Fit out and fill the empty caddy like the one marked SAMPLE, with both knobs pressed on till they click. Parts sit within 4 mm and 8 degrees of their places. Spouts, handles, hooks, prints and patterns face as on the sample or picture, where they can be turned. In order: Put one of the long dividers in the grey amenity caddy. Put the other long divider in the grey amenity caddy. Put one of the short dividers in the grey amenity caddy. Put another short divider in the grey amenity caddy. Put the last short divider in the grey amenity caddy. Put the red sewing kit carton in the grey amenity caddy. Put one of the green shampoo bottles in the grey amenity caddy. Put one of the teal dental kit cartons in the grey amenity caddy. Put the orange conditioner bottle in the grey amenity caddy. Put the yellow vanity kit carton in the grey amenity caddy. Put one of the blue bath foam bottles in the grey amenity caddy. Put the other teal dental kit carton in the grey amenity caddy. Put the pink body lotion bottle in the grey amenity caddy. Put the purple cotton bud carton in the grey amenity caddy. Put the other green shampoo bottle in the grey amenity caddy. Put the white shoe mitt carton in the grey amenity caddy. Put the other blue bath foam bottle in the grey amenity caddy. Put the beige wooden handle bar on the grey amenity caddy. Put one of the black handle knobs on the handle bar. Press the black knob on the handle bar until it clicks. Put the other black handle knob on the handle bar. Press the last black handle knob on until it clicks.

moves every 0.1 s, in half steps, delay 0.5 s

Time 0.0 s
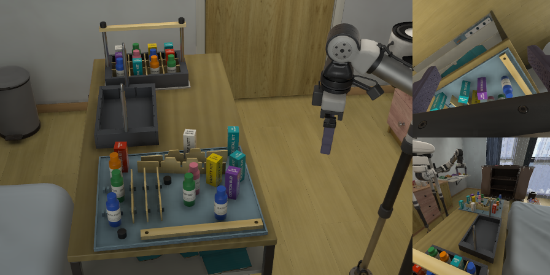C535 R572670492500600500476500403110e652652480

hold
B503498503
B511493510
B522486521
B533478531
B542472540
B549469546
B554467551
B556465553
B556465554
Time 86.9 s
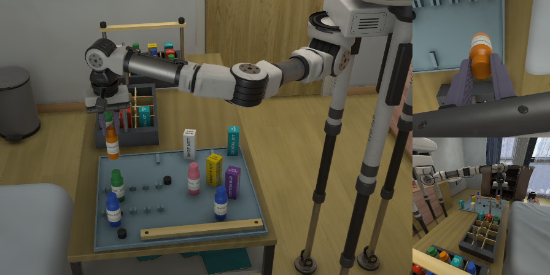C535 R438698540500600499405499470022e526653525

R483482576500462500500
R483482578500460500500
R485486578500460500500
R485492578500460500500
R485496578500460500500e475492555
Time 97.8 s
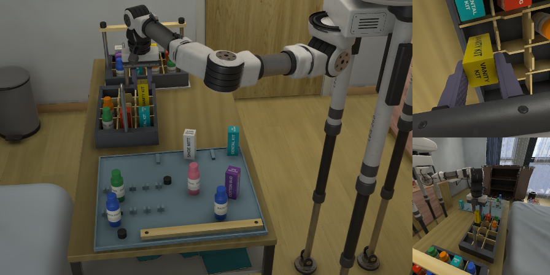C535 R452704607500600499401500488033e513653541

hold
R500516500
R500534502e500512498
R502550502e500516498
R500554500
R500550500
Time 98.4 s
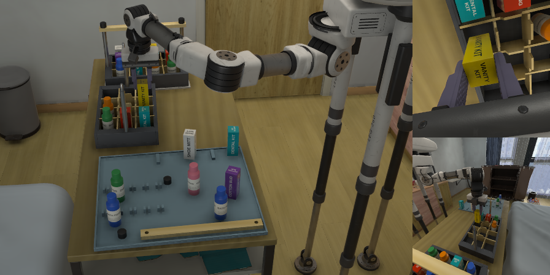C535 R452703606500600499401500488033e513653541

R500540500
R502528500
R500518500500500500509
R500510500
hold
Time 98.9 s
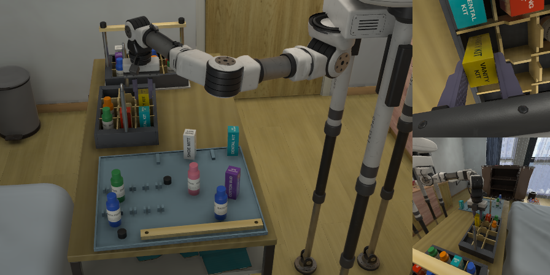C535 R452714606500600499401500488033e513657541

R500500500
hold
hold
hold
hold
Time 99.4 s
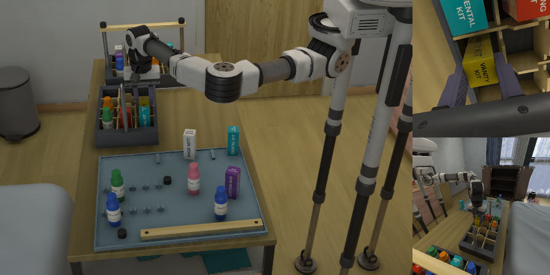C535 R452719606500600499401500488037e513661540

R500500502
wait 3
R500480500
R500458498e502472500
R503438492
R510434479500498500495
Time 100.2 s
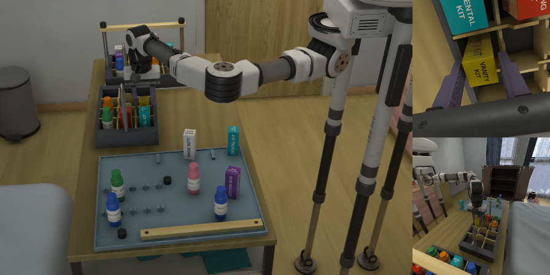C535 R452719607500600499401500488042e513661540

R526444453
R539458426500496500500e548476437
R547470407
R551478401500496500500
R553484401500496498500e573496427
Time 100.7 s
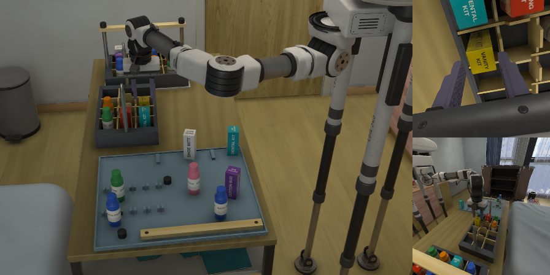C535 R453710605500600499401500488042e514656540

R555486398500496498500e580496430
R555488398500496498500e582500436
R555490398e585502442
R553492399500496500500e589500447
R553492399500496500500e590502453
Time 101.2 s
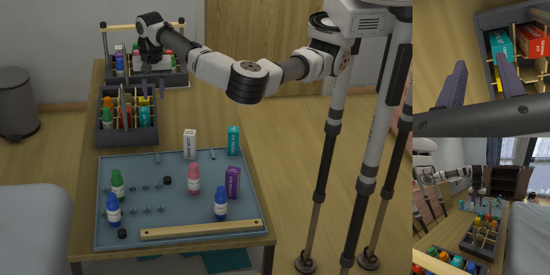C535 R464701585499600500401499484037e527652525

R553492399500496498500e591504459
R553492399500496498500e589506465
R553494399e590506471
R554494396498496500500e588504477
R554496396e589508481
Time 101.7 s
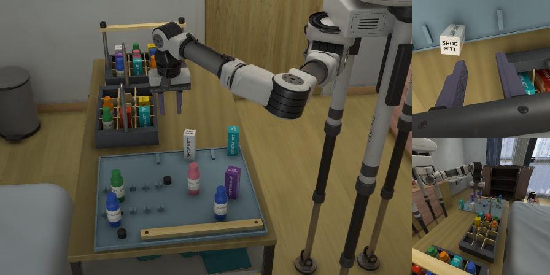C535 R479698559499600500402499481037e549652508

R553496399500496500500e585488490
R553500399500496500500e586476496
R553504399500496500500e580486498
R553512401500496498500e570506499
R549522405500496498500e560516500
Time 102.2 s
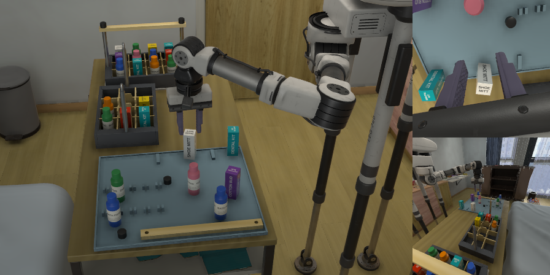C535 R493696532500600500402500478037e573653500

R539538424e550522501
R527550447498498500500
R513552473
R505542491
R500524500500500500500
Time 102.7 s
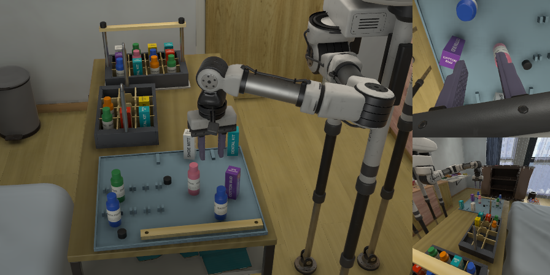C535 R508698506500600500403500475037e595652499

hold
hold
R500500500
R500502500
R500510500
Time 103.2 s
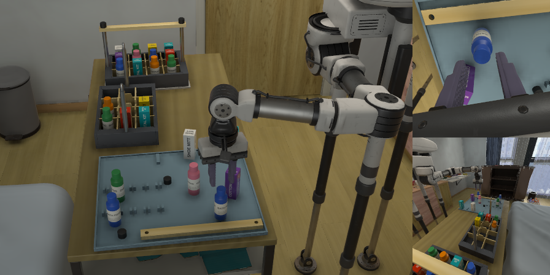C535 R513709497500600500404500474037e602658499

R500520500
R500528500
R500530500
R500528500e502506500
R500520500e502506500
R500510500e500500500
Re500500500
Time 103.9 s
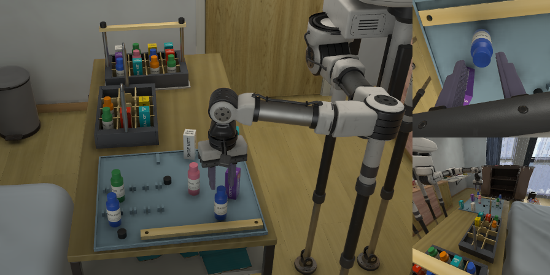C535 R513711497500600500404500474037e602660499

hold
R500500500500500500483
R500500500
hold
hold
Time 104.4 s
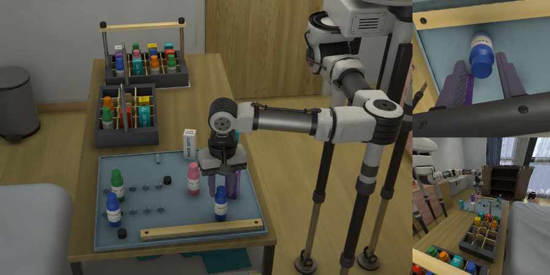C535 R513717497500600500404500474037e602663498

R500496500
R500480500
R498460502
R495436507500498502500
R488420517500496502500
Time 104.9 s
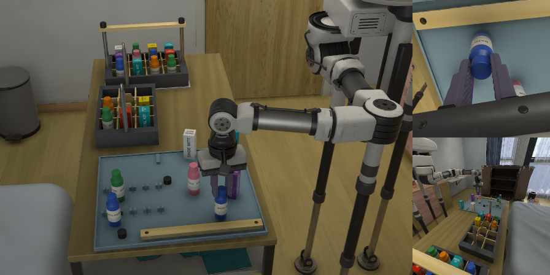C535 R513717497501600500404500474023e602662498

R477414534500490500500e474448502
R465418554500486500500
R454428569500482500500
R447442579500480500500
R444458586500478498500e429460509
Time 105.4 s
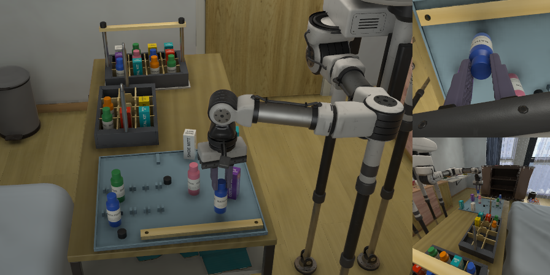C535 R512710497500600500404500473023e602659499

R440470588500478500500e423460513
R438480590500478500500e421470516
R439490592502478500500e419480518
R439498592500478500500e418484522
R439500594500478500500e414482528
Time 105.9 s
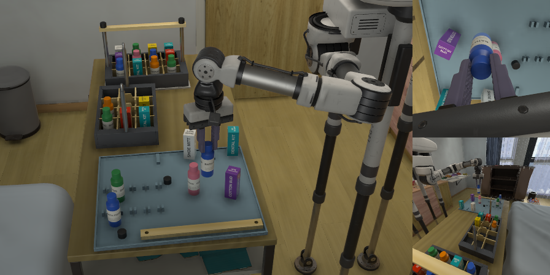C535 R503690511500600499408500461023e590648499

R439502594500480500500e415486532
R439504592500480502500e417488536
R439506592500478502500e418490542
R439506592500478502500e416492548
R439506594500480500500e417492554
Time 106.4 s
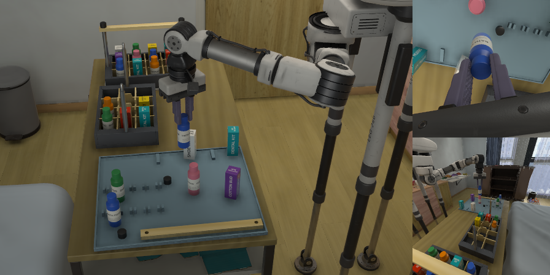C535 R486686535500600499418500443023e569640503

R439506594502480500500e419494558
R439506592502478500500e422498564
R439508592500478502500e424502568
R439510592500480502500e427504573
R441510592500480500500e431504579
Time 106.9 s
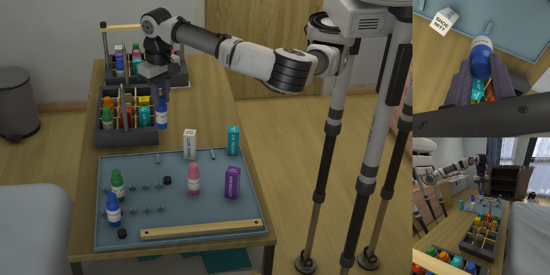C535 R470687559500600499430500428023e547637513

R441514592500480500500e436510583
R442518588500480502500e440516582
R451526575500482502500e453518571
R461534556500486502500e465520556
R477538532e477520532
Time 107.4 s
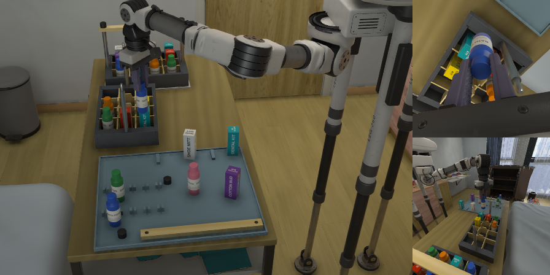C535 R453689583500600500445500416023e526637530

R491536513500498500500e491518509
R498520502
R500508500
hold
hold
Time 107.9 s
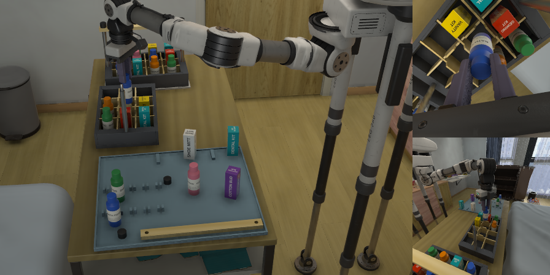C535 R439695603500600499460500409023e511641550

R500514498502500500500
R500532500
R500550500
R500556500
R502552500e499522494
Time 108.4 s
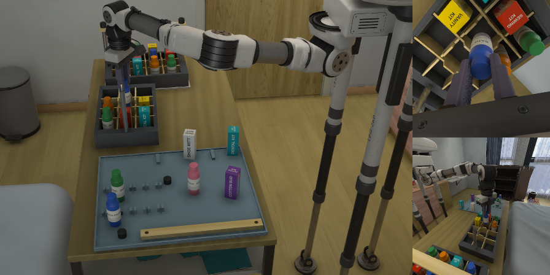C535 R438700605500600499460500408023e510643551

R502540500e500516496
R500526500e500510498
R500518500500500500510e502504498
Re500502500
hold
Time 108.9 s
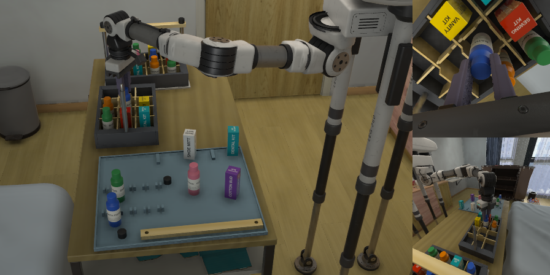C535 R438709605500600500460500408023e509648550

hold
hold
R500500500
hold
hold
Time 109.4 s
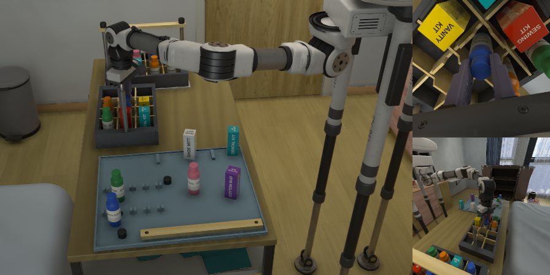C535 R438716604500600500461500408025e509651550

R500480500
R502458500
R508438495500498500500
R519432490500496500513e517460484
R546438478500494500500e532456459
R571448465500490500500e548458435
R588464455500486500500e559464424
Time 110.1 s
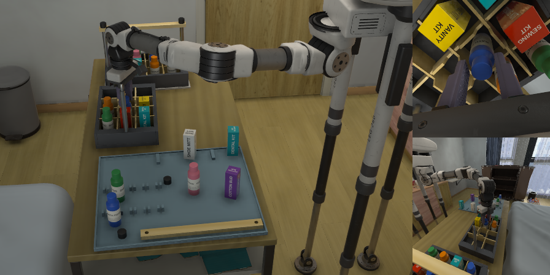C535 R438715605500600500460500408033e509651550

R596474455500486500500e565468423
R600482454500486498500e569474427
R600486454500486498500
R600490452500486498500e570506429
R600492452500486498500e574516429
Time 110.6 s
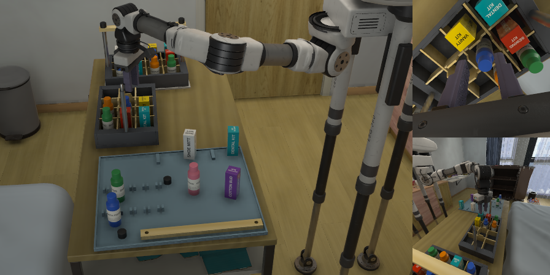C535 R447700600500600500465500406033e516641542

R600494450500484498500e578508436
R600498452500484498500e587494443
R600500452500486498500
R600504452500486498500
R600508452500486500500
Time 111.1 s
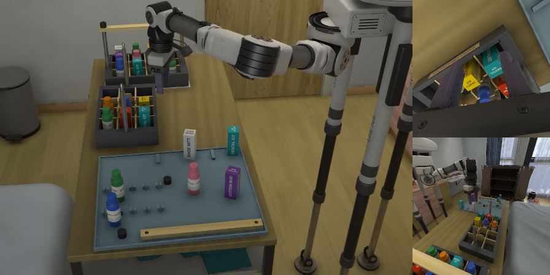C535 R472695589499600500477500403046e534636523

R600514454500486500500e607508462
R594528457500486498500e605510468
R585542460502486498500
R561556470
R536562482500496498500
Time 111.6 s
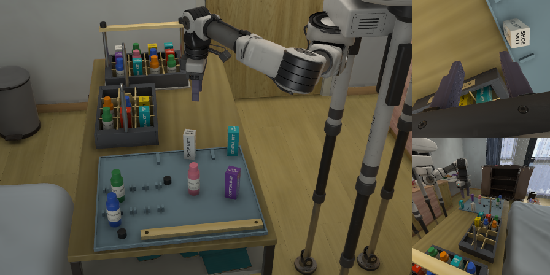C535 R498694577500600500490500401046e557636509

R516556494
R504542498
R500522500
R500508500
hold
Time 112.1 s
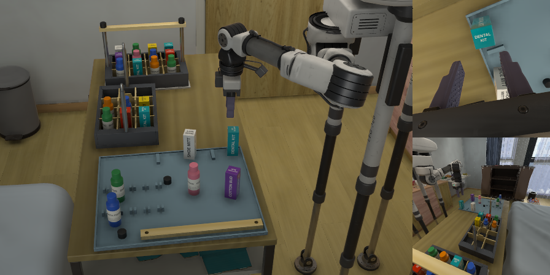C535 R521702567499600500501500400046e582641501

hold
R500510498500498500500
R500522498e502500498
R500532500500498502500e500508498
R500536500e496514498
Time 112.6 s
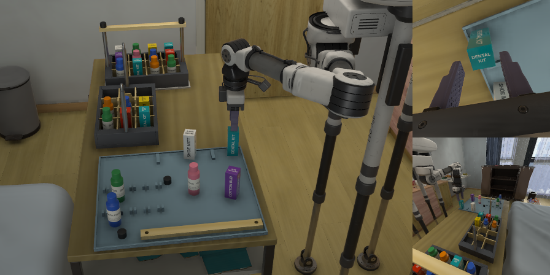C535 R523712566500600500502500400046e583646500

R500532500
R500524500
hold
R500504500
hold
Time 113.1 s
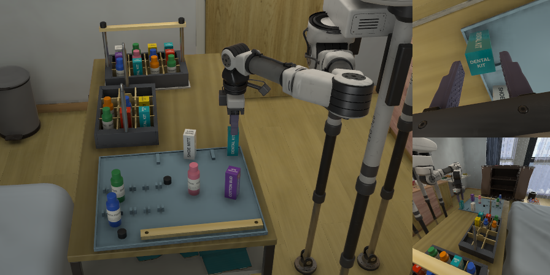C535 R523716566500600500503500400046e583646500

R500500500500500500487
hold
hold
hold
hold
hold
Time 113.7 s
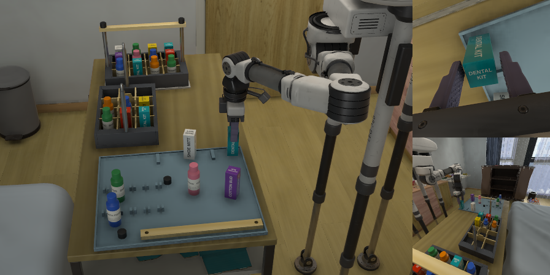C535 R523721566499600500503500400046e582649499

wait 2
R500480500
R498458500500502500500
R490442505500508500500
R481438510500518500500
R467448517500528500500
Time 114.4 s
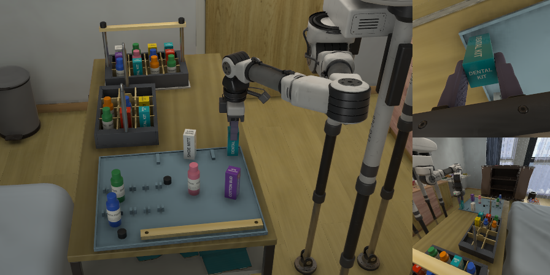C535 R523721566499600500503500400033e582649499

R460462522500536498500e447484511
R456472524500538498500e441488514
R456478524500538500500e445494513
R456482524500540502500
R454484524500540500500
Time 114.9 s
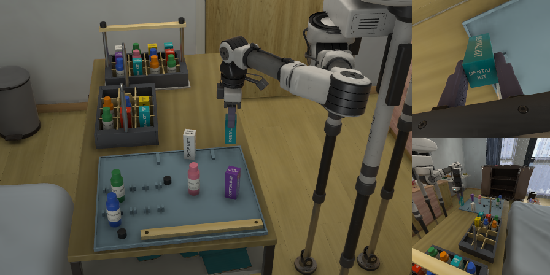C535 R520709568499600500494500400033e581645500

R454488524500540500500
R454488524500540500500
R456488524500538500500
R456488524500538502500e452500523
R456490524500540502500e456498522
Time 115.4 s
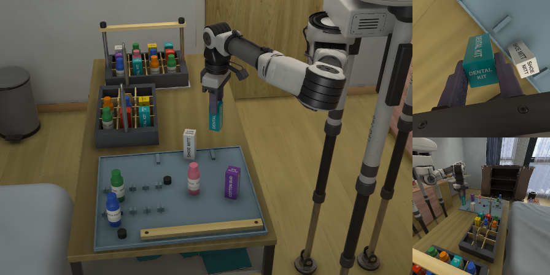C535 R509702574500600500460500408033e567643503

R456490524500540500500
R456490524500540500500
R456490524500538500500
R456490524500538502500
R456490524500540502500
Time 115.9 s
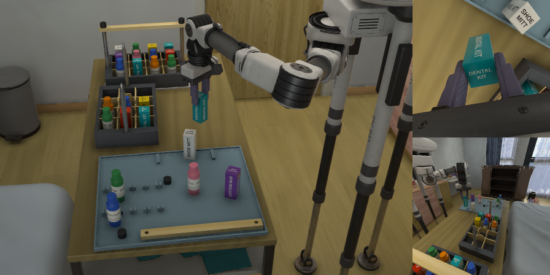C535 R497699580500600500431500428033e553645508

R454490524500540500500e460502528
R454490526500540500500e461496532
R456490526498538500500
R456492524498538502500
R456492524500540502500
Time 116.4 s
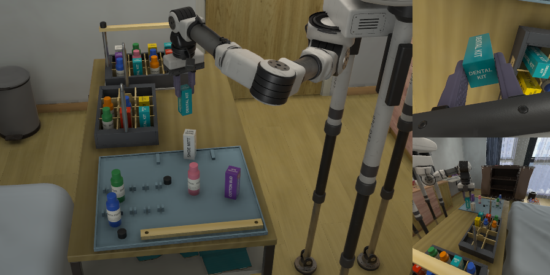C535 R485696586500600500410500457033e541646514

R456492524502540500500
R456490524500540500500
R454490524500538500500e469496535
R454492524500538502500
R456492524500540502500
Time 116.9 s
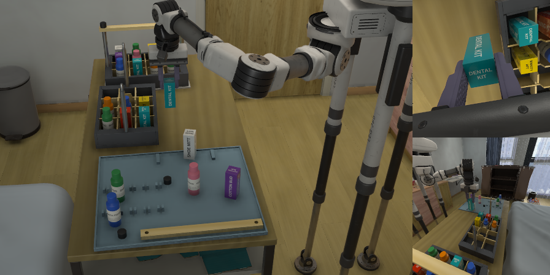C535 R473694592500600499400500491033e530646522

R456494524500540500500
R454494524500540500500
R454496524500540502500
R454496524500540502500e474496543
R454498524500538500500
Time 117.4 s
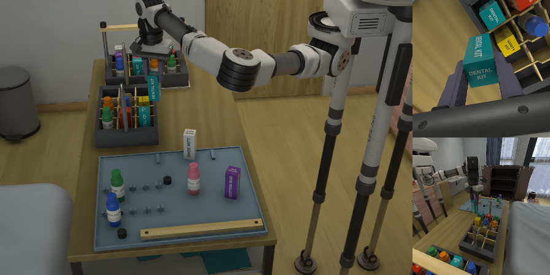C535 R462692598500600500404500526033e522647531

R454500524500538500500
R454504524500540502500
R454504524500540502500
R454506524500540500500
R454508524500540500500
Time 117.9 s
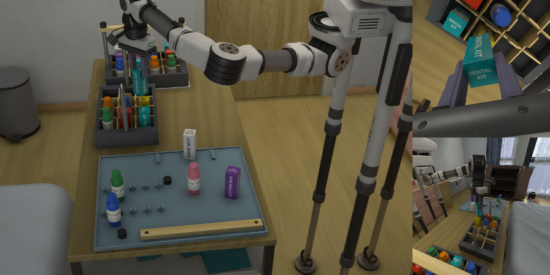C535 R450691604500600500419500559033e514648542

R454512524500540502500e481500552
R454512524500538502500
R454514522500538502500
R456522522500538500500
R460528520500534500500
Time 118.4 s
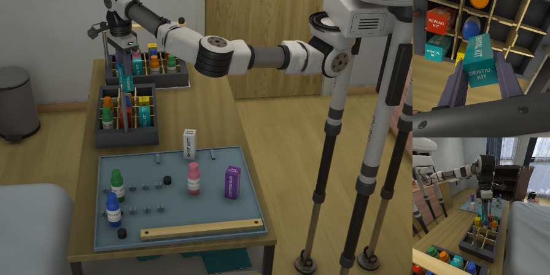C535 R437691611501600500445500584033e507650555

R465532517500528502500
R479538512500518502500
R490538505
R498524500
hold
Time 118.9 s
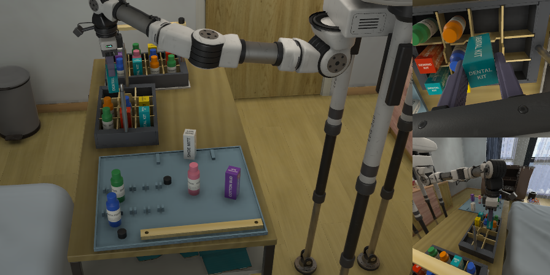C535 R426696616501600500477500597033e502651570

hold
R500498500500502500500
hold
R500500500500500500500
R500502500
